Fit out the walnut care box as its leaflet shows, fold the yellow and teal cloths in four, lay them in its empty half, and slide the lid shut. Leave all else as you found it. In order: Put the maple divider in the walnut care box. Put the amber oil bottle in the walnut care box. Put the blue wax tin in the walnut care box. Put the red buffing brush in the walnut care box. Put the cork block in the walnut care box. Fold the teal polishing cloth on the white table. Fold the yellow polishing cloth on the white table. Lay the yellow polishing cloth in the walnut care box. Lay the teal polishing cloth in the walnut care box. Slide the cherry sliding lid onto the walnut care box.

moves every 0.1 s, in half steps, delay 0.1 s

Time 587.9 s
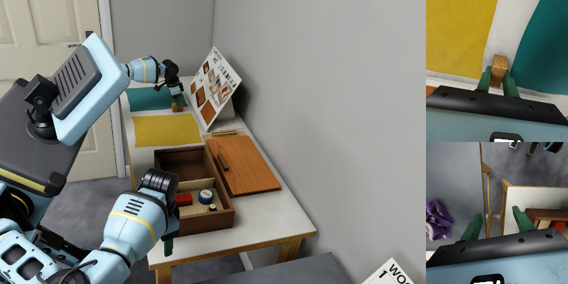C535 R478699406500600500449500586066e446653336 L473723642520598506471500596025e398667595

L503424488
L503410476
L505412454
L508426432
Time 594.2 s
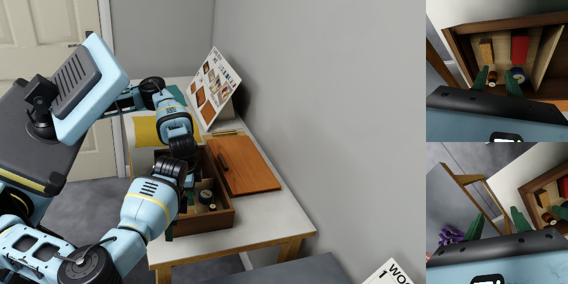C535 R483699420499600500512500599058e453650347 L498708462518598498512499599039e458650533

R519500550500570498500e520486548 L524488545503570507500
R519500550500570498496 L524490547503568507500
R520500548500570500500 L524488547503570507500
R520500548502570500500 L524490549503570507500
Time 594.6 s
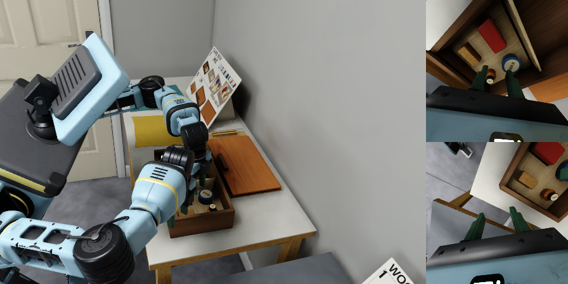C535 R488699431500600499565501576054e458647360 L504705473510599492565500576039e456653542

R519500550502570500500 L526490549503570505503e494500515
R519500550500568500495 L526490549506570501500e495498511
R519500550500568498500 L526488549506570499500e496500509
R519502550500570498500 L525490551508570500500
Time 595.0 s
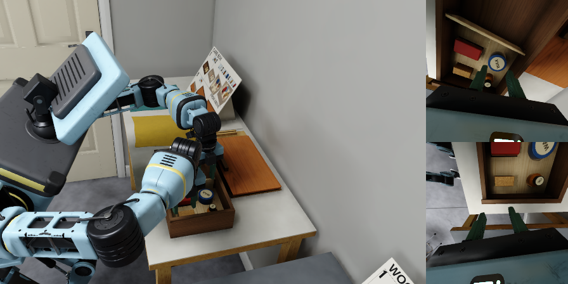C535 R492699441500600500592501540049e460645369 L509703483504600492592499540042e455654544

R519500550502570500500 L527488551508570500500
R519498550502570500496e504488554 L527488550506570499500
R518502545500566500500 L526490547506566501503
R517500543500562500500 L523490544506562501500
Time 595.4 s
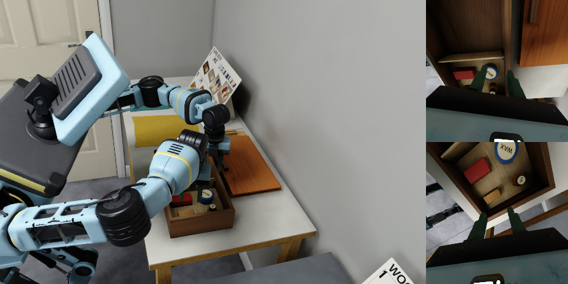C535 R496699451499600500599501489045e462644380 L514701494501600496599499490042e455654545

R515500534500550498500 L519492535506550499500
R511500525500534498500 L514496526504536499500e498492500
R505500514500518500500 L507496512502518500500
hold
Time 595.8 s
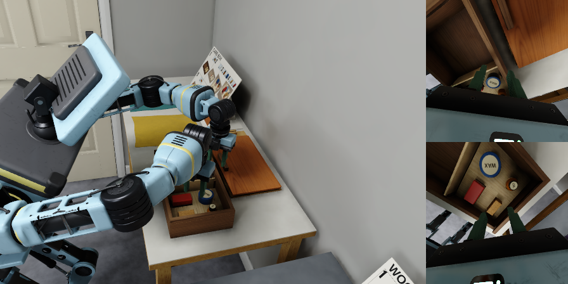C535 R498699458500600500591500458045e462643389 L518699501500600500591500458045e455654545

hold
L500500500
hold
B501502502
B502505505
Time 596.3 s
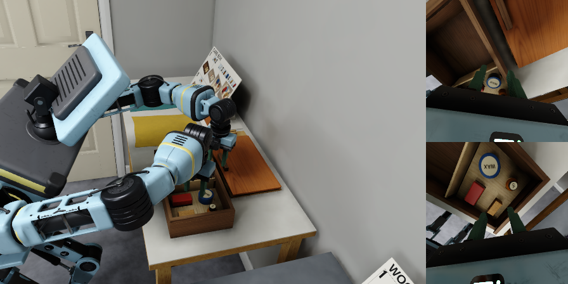C535 R498699458500600500590500457045e462643391 L518699501500600500591500458045e455654545

B503508508
B503511511
B504515515
B505518518
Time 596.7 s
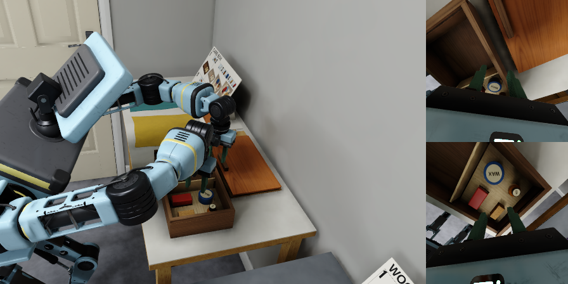C535 R499699464500600500591500459045e464643396 L518699507500600500591500460045e454654550

B507521521
B508523524
B508526527
B508528529
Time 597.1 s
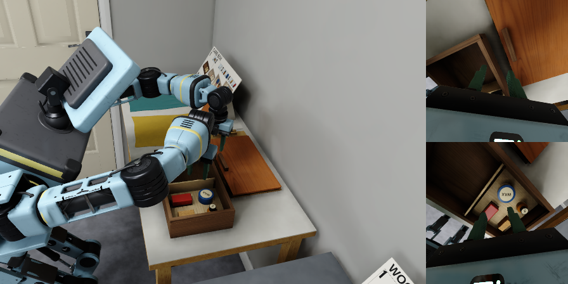C535 R501699482500600500594500465045e470643411 L516699526500600500594500465045e450654564

B509531531
B510533534
B510535536
B510536537
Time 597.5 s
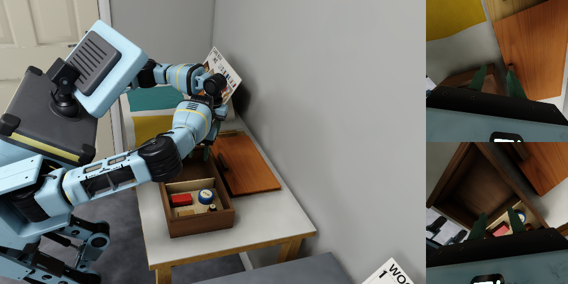C535 R500699508500600500596500473045e476643434 L512699553500600500597500474045e442654585

B511537538
B511539539
B511540540
B512540541
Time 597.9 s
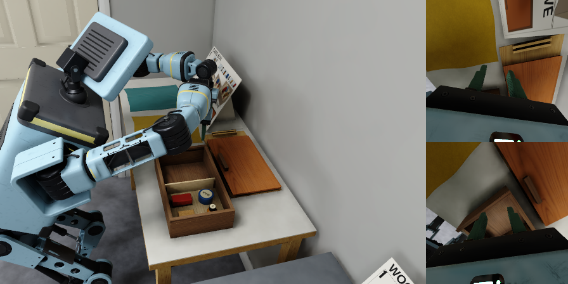C535 R496699544500600500599500486045e482643472 L502699590500600500599500487045e427654616

B512540541
B511540541
B511540540
B511539540
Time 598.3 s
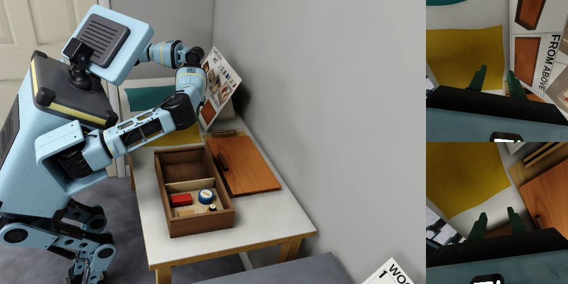C535 R489699573500600500600500497045e483643496 L490699620500600500600500498045e414654634

B511538539
B511536538
B511535536
B510534534
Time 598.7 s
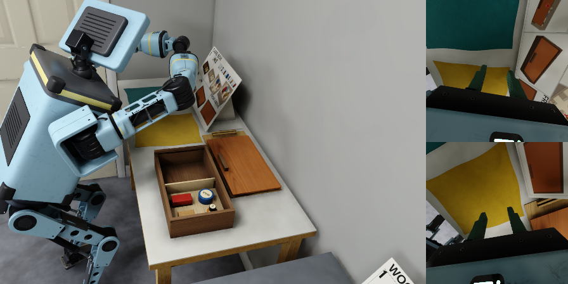C535 R477699604500600499600500509045e480643527 L472699650500600500600500510045e396654656

B509532532
B509530530
B508527528
B507524525
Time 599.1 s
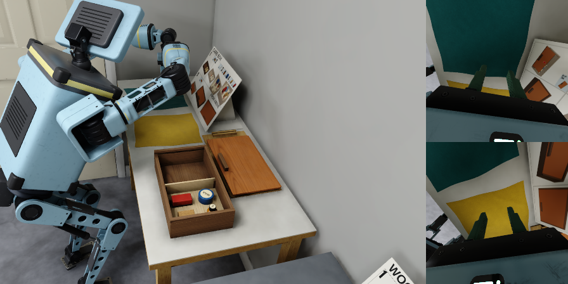C535 R465699629500600499598500518045e476643552 L456699674500600500598500519045e379654673

B507522523
B506519520
B505515516
B504512512
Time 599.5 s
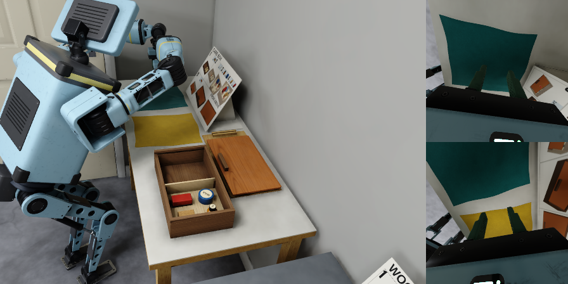C535 R454699647500600499597500526045e470643572 L441699692500600499596500527045e364654684

B503509509
B502506507
hold
hold
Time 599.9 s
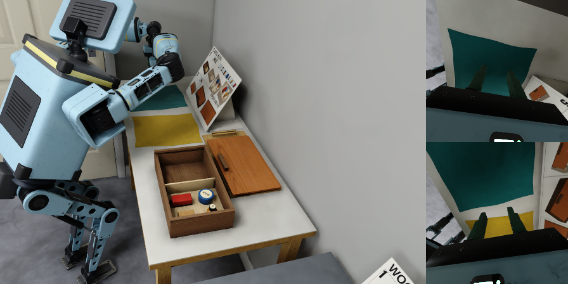C535 R450699652500600499596500528045e469643577 L437699697500600500596500529045e361654687

hold
R498522500 L498522500
R495548503 L495546503
R493570504 L493570504
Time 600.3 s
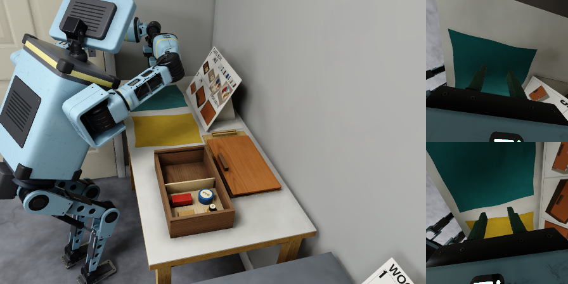C535 R450700652500600500596500528045e469644577 L436700696500600500596500529045e360654687

R493578504500498500500 L493580503
R493570503 L494570501
R495552503 L496550501e493520504
R498526501502500500500 L498526500e498504501
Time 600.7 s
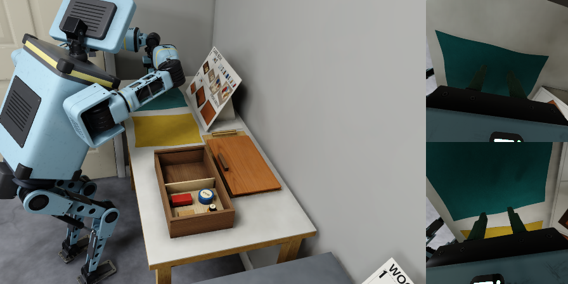C535 R449716653500600499596500529045e470652579 L435716697500600500596501529045e358662690

R498508500
hold
hold
hold
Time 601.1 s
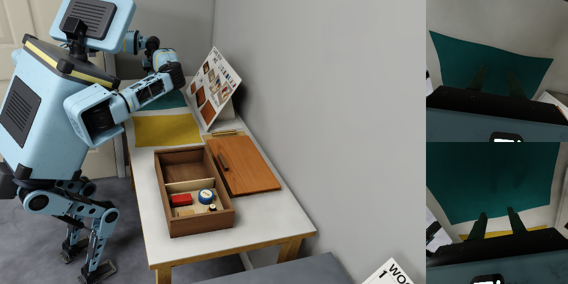C535 R448719653500600500596500529045e470653579 L435719697500600500596500529045e358663690

hold
R496516499500498498500 L494520501501498496500
R492534500 L487542501501496494500
R489546502499498496500 L487550501
R493546503501498496500 L496540501500498498500
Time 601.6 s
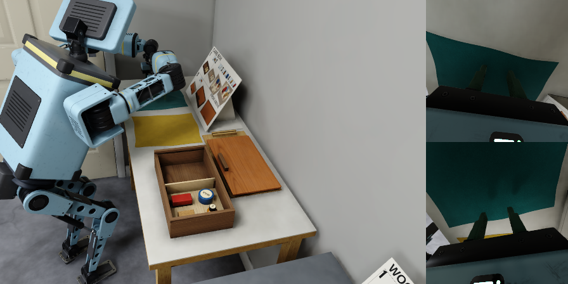C535 R447724653501600500595499530045e470655580 L433725697502600500595498531045e356665691

R496538499500498498500 L500530500
R500528498 L500518500
R500518500 L498510500
R500514500
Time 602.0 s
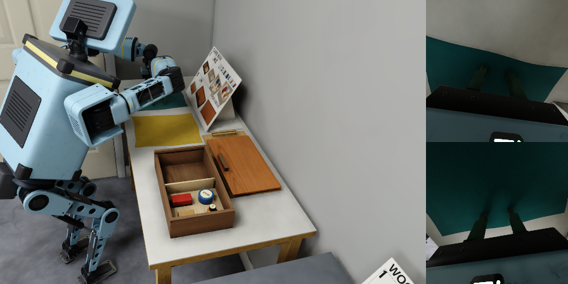C535 R446732653502600500595498531045e470659581 L433730697503600501595497531045e355669691

hold
hold
R498506500499500504500 L500504500499500506500
R498506500498500508500 L498504500498500510500
L498504500499500506497
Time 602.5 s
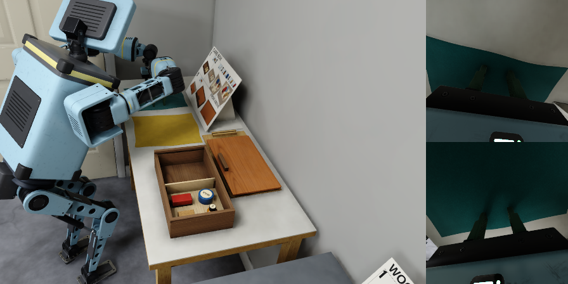C535 R446732653501600500595499531045e470660581 L433730697501600500595499531045e356669691

R500504500498500501497
hold
hold
hold
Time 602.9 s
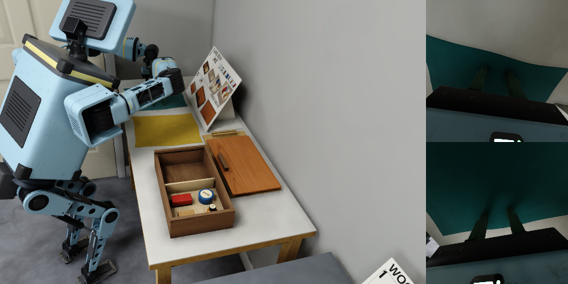C535 R446732653499600499595501531042e470661581 L433730697499600500595501531042e357669691

hold
R498506500 L500506500500500500500
R500506500500500500503 L500506500500500498500
L500506502500500500503
R500506500500500500497 L500506502500500500503
L500506500500500502497
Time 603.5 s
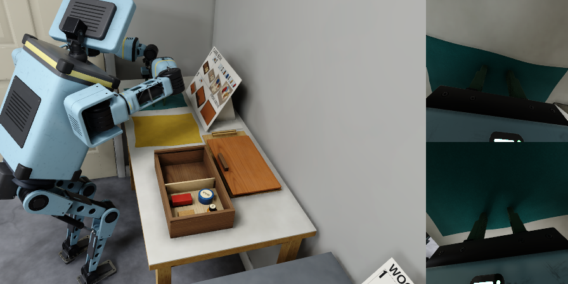C535 R446732653499600499595501531045e470660581 L433730697500600500595499531044e356669691

hold
hold
R500506500500500502490 L500506500500500500490
R500506500500500502490 L500506500500500500490
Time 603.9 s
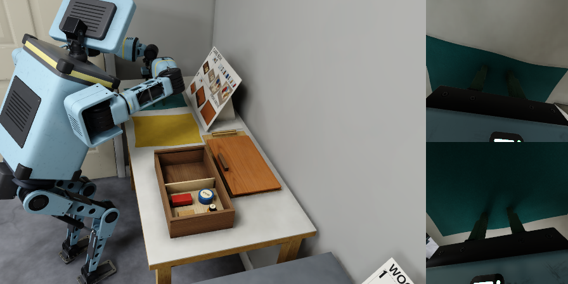C535 R446732653500600500595501531042e470660581 L433730697500600500595500531042e356669691

R500506500500500500490 L498506500498500501490
R500506500500500500490 L500506500498500501490
R498506500498498501490 L500506500500500502490
R498506500498498501490 L500506500500500500490
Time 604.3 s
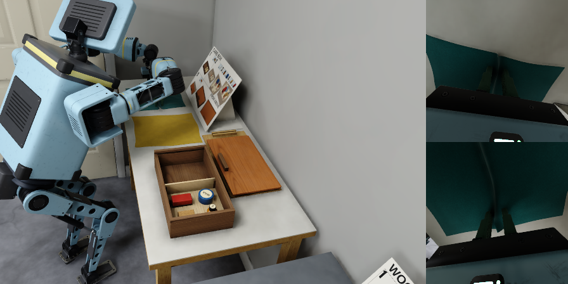C535 R446732653500600500595500531022e470660581 L433730697501600500595500532022e356669691

R500506500500500500494 L500506500500500500493
R500506500500500500494 L498506500500500502494
hold
L500506502500500500495
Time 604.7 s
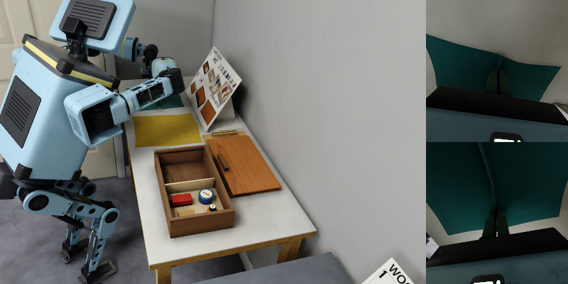C535 R446732653499600500595501532005e470661581 L433730697500600500595499532003e356669691

hold
hold
L500506500500500502500
hold
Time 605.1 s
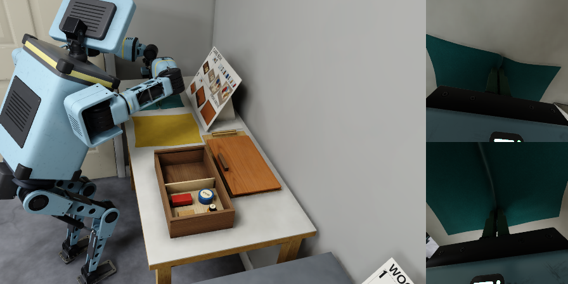C535 R446732653499600500595501532005e470661581 L433730697501600500595499532002e356669691

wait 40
L500504500
R500504500 L500502500
R500500500 L500498500
R500496500 L500496500
R500494498 L502494500
R500496498500500500495 L500494500
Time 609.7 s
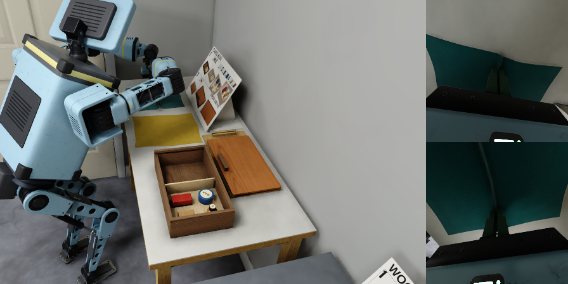C535 R446731653499600499595501532004e470660581 L433730697500600500595500532002e356669691

R500498500
hold
hold
hold
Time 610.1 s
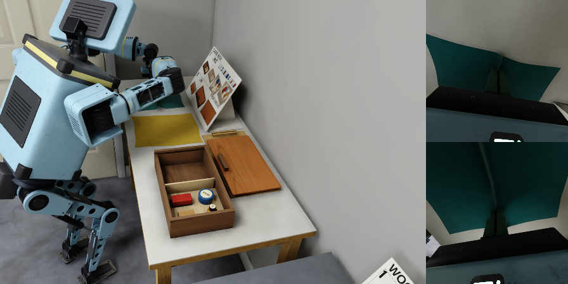C535 R446731653499600499595501532002e470660581 L433729697500600500595500532002e356668691

hold
hold
hold
R500502500 L500502500
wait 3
R508484502 L508484500
R516464502e501476494 L516464500e518478492
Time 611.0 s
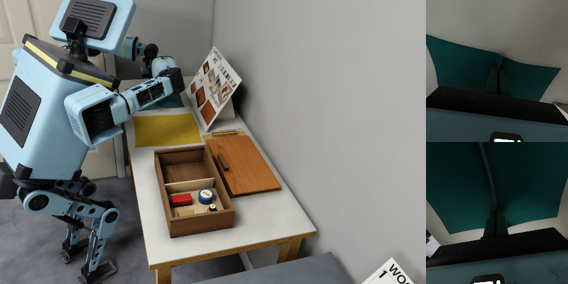C535 R446731653499600499595501532002e470660581 L433729697500600500595500532002e356668691

R525444500 L524442502e526466487
R530432497 L529430501
R531424497 L533426499
R533420499 L535422500
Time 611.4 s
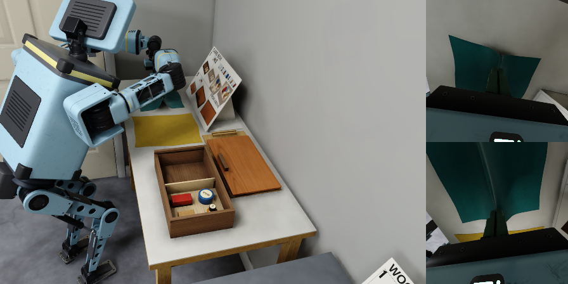C535 R452716653499600500595501532002e471652578 L439714697500600500595500532002e363661687

R533422499 L533422499
R533424499 L533422499
R533426499 L533426501
R531430499 L531430501
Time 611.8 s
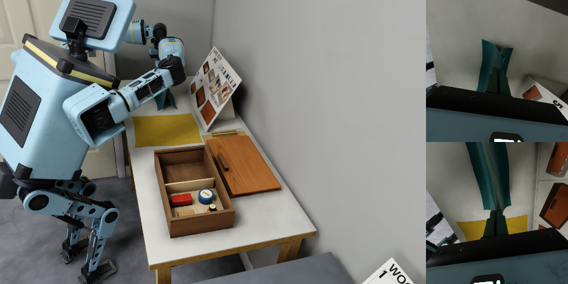C535 R459701653499600499595501532002e471647577 L445699697500600500595500532002e369656683

R523444499 L525444500
R513462497 L515462499
R487492493 L489494495e481490510
R462518487 L461518489e445496543
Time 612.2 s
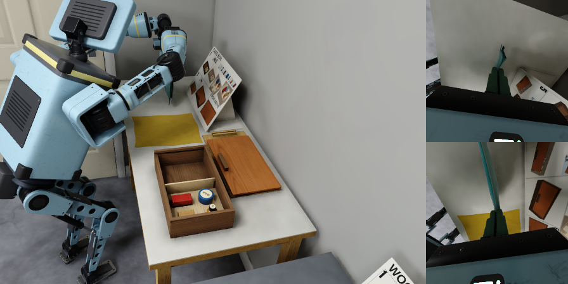C535 R463690652499600499595501532002e469642576 L449689697500600500595500532002e377650675

R441536482 L438534484
R429542479e506500493 L425542478
R423544476 L421546476
R424544474 L422546474
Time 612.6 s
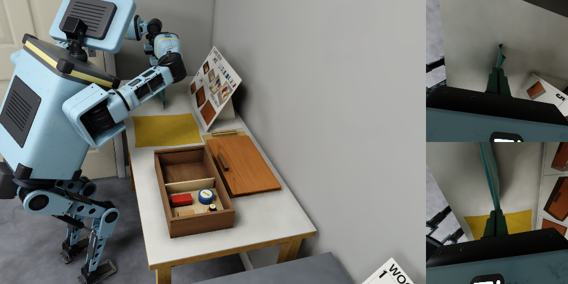C535 R450698648500600499595501532002e471642574 L436696693500600501595499532002e362651686

R427548477 L424550474
R429554477 L425556476e426522528
R433560478 L429560477
R437562479 L433562478
